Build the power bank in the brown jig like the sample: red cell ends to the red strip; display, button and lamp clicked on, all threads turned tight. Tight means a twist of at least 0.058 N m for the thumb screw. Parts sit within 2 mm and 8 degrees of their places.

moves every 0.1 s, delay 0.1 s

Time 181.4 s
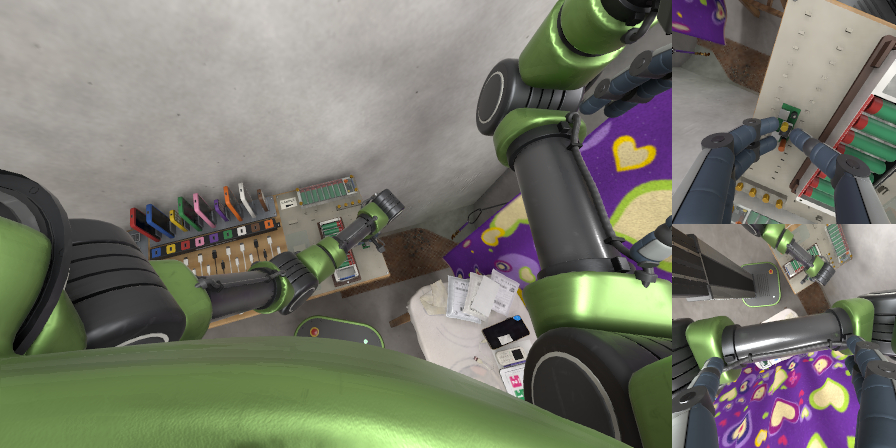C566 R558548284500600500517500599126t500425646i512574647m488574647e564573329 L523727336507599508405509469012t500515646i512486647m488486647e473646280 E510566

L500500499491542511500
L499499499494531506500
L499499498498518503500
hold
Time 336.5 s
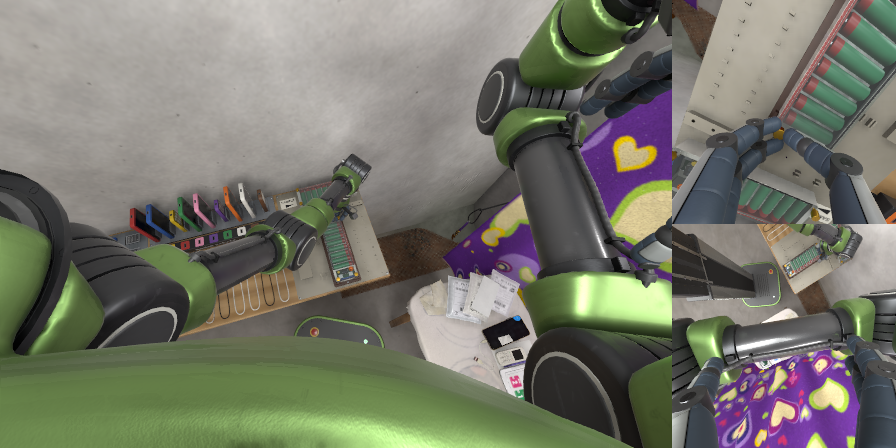C566 R558548283500600500517500599126t500425646i512574647m488574647e564573328 L498728357500600499413500450000t500508644i512488648m488493646e471640296 E510566

L498499501501567501500
L499499501501568501500i500513495m500503498
L499499501501568501500i500515495m500504498
L499500500502568501500
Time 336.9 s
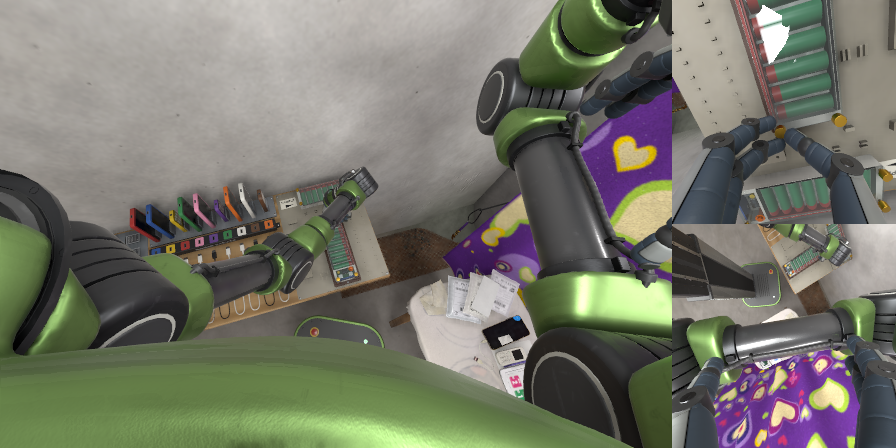C566 R558548283500600500517500599126t500425646i512574647m488574647e564573328 L498728359500600500406500534004t500509645i512480650m488497645e467646285 E510566

L498500499502568501500
L496501497502568502500
L493501497502559502500
L496499498500498500500 B500500500
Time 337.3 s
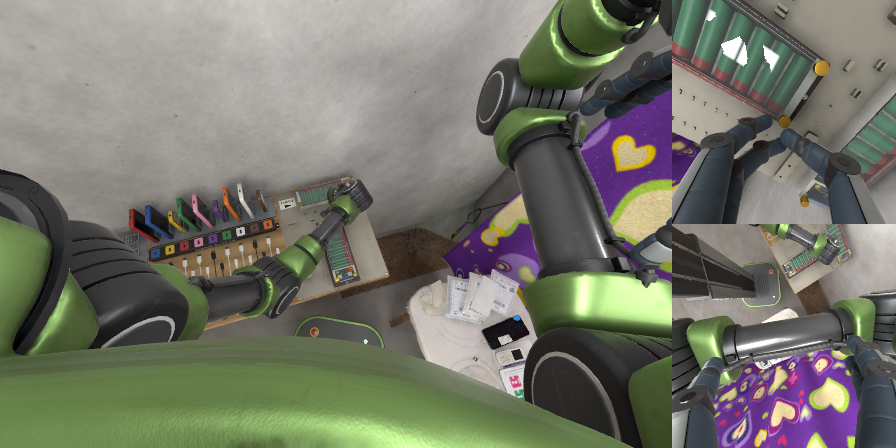C566 R558548283500600500517500599126t500425646i512574647m488574647e562573328 L500727360502600501448500585000t500505643i512479651m488496645e457651274 E510566

L493500499
hold
Li500517494
hold
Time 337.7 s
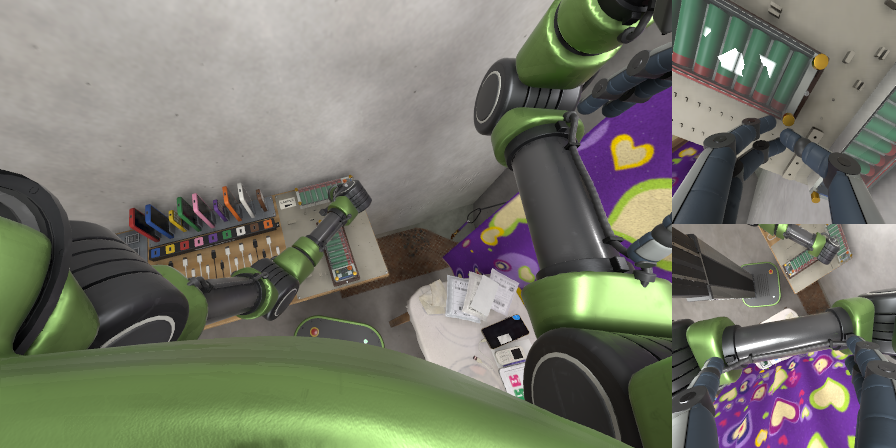C566 R558548284500600500517500599126t500425646i512574647m488574647e563573328 L501727360503600500438501578000t500505643i512482650m488496645e461650278 E510566

Lt500498499i500517493
L495499498t500502501i500514495m500499501
L495496499
L495493499
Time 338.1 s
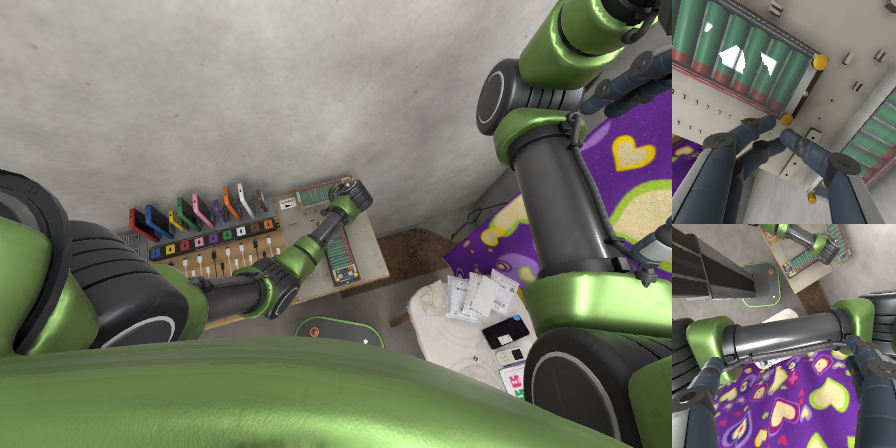C566 R558548283500600500517500599126t500425646i512574647m488574647e563573328 L501727360502600501438501578000t500506644i512483650m488496645e461650277 E510566

L495491500t500498499i500514495m500501499
L496491500t500495498i500517494m500504499
Lm500504499
Lt500497499i500506498m500502499
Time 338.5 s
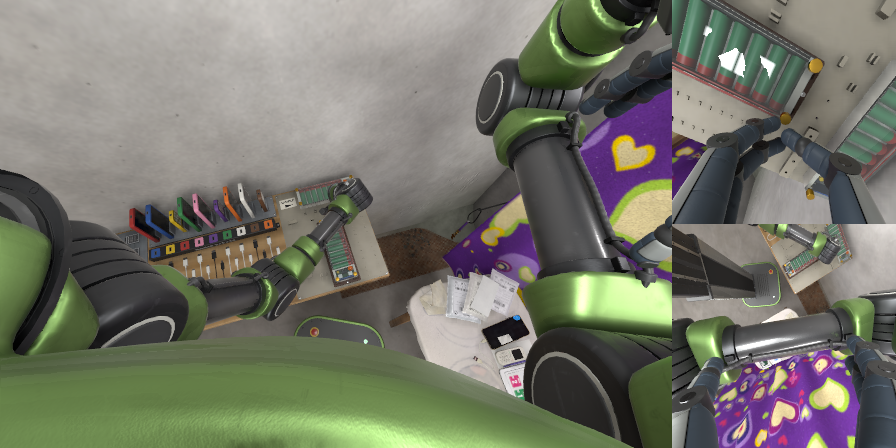C566 R558548283500600500517500599126t500425646i512574647m488574647e564573328 L501724360502600500438501579000t500505643i512495646m488496645e461650277 E510566

L500498499t500501501i500501500m500499500
hold
hold
Lm500501500
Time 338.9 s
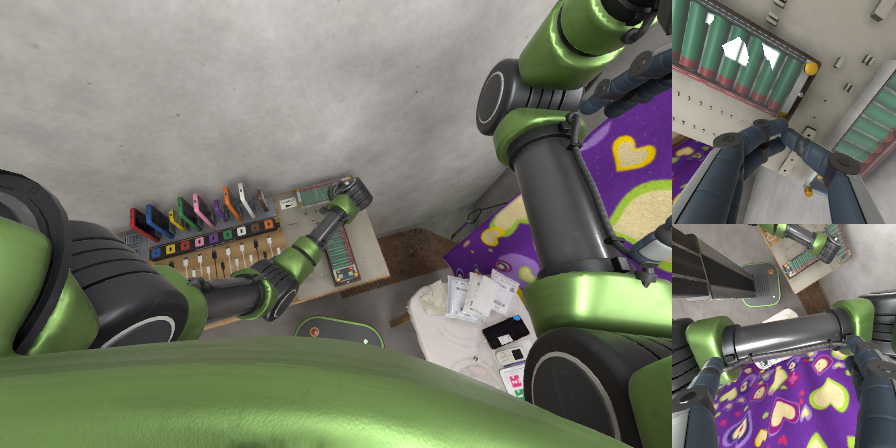C566 R558548283500600500517500599126t500425646i512574647m488574647e564573328 L501724360502600501439500579000t500506644i512496646m488495646e461650277 E510566

Lt500499500 B495500500
B483500500
B469500500
B456500500
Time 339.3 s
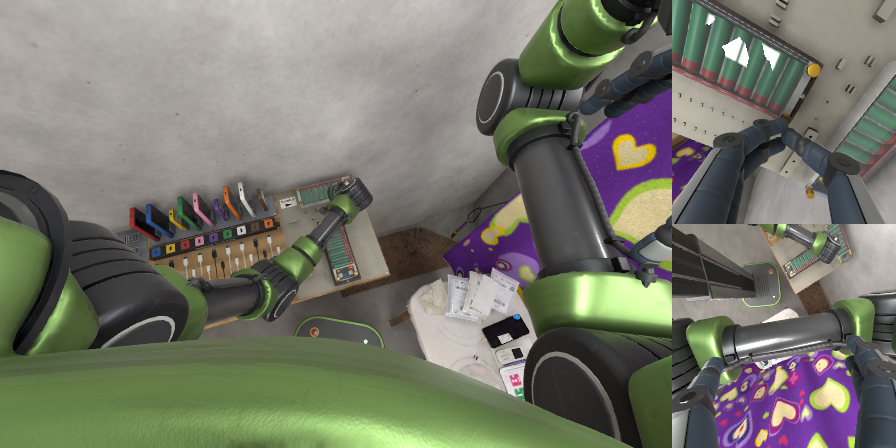C567 R558548283500600499517501599126t500425646i512574647m488574647e563572323 L500724358501600500439501579000t500506645i512496646m488495646e460650271 E510566

B446500500
B439500500
B437500500
B438500501
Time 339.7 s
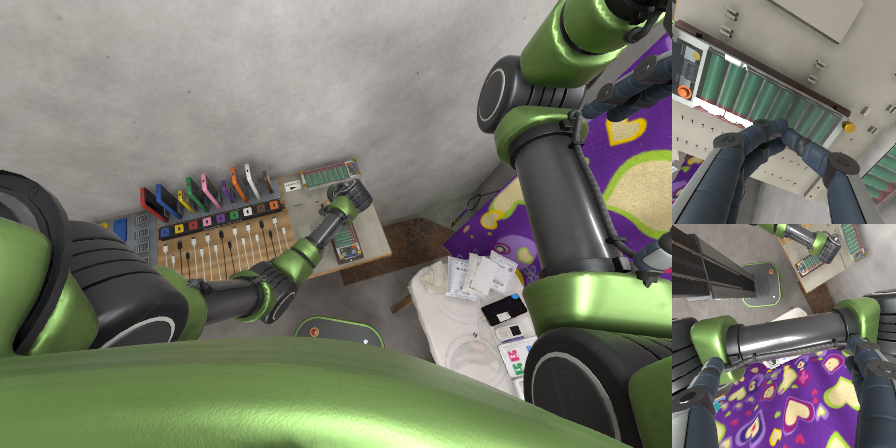C566 R558548282500600500517500599126t500425646i512574647m488574647e563572326 L501723359502600501439500579000t500506645i512496646m488495646e460650273 E510566

B443500501
B452500500
B463500500
B475500500
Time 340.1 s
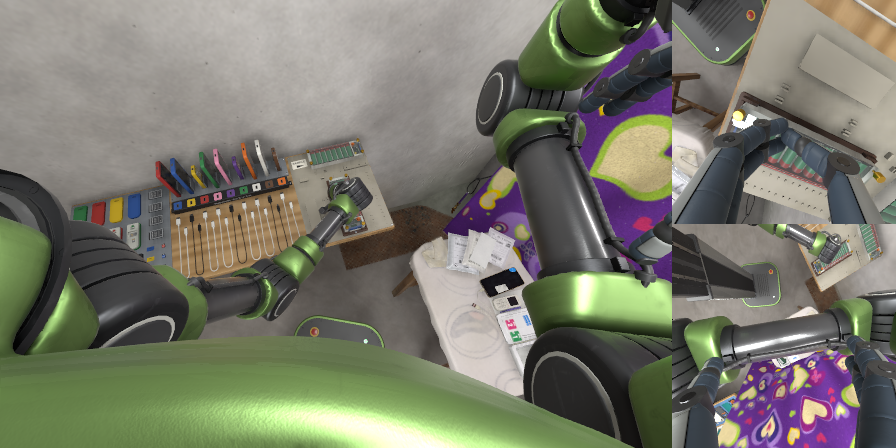C566 R558548284500600500517500599126t500425646i512574647m488574647e564573329 L501724361502600501439500579000t500506645i512496646m488495646e461650277 E510566

B488500500
hold
hold
hold
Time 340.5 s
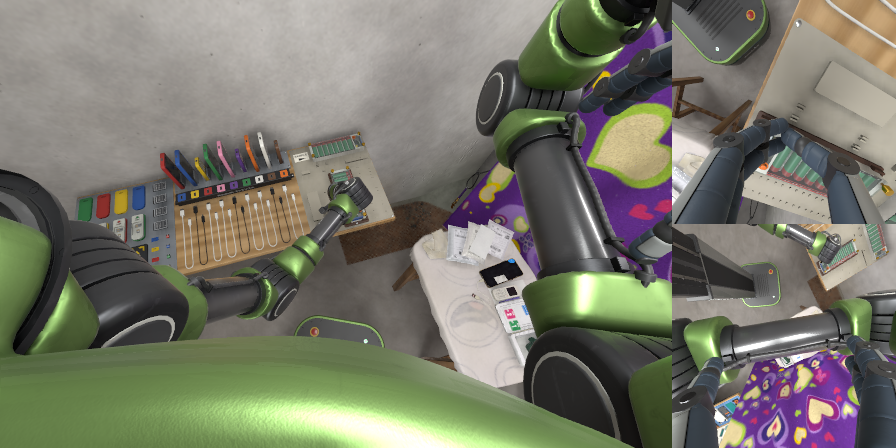C566 R558548284500600500517500599126t500425646i512574647m488574647e564573329 L501724361502600501439500579000t500506645i512496646m488495646e461650278 E510566

hold
hold
hold
hold
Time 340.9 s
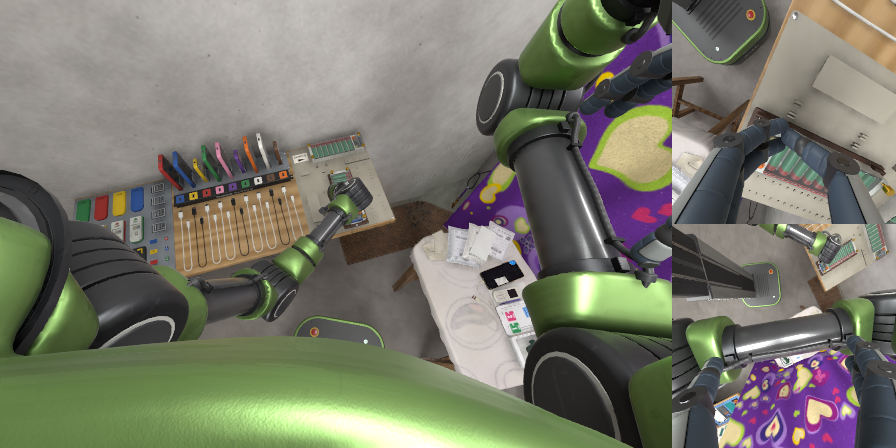C566 R558548283500600500517500599126t500425646i512574647m488574647e564573328 L501724360502600501439500579000t500506645i512496646m488495646e461650276 E510566

hold
hold
L500500500500489500500
L501499499500477500500t500501500i500499500m500499500
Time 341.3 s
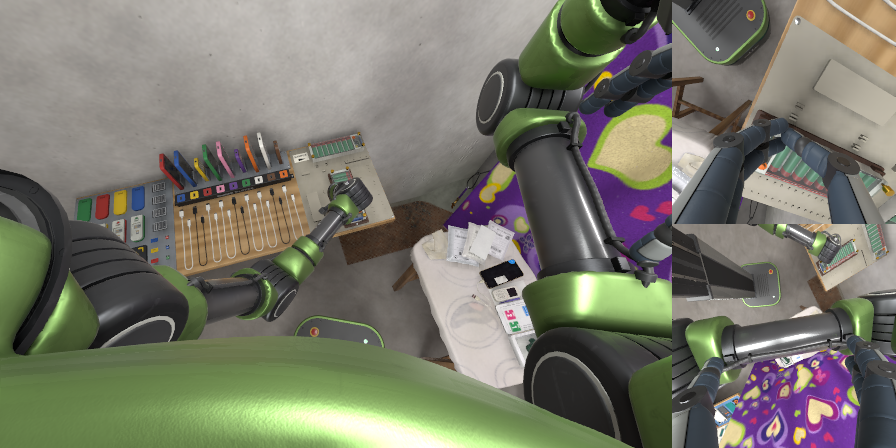C566 R558548284500600500517500599126t500425646i512574647m488574647e564573328 L501724360502600501437500577000t500506645i512496646m488495646e461650277 E510566

L502498497499458499500t500507501i500494501m500493501
L504498497499444499500t500510501i500490501m500490501
L504498497499433500500t500509501i500490501m500491501
L504498498499429500500t500505500i500494500
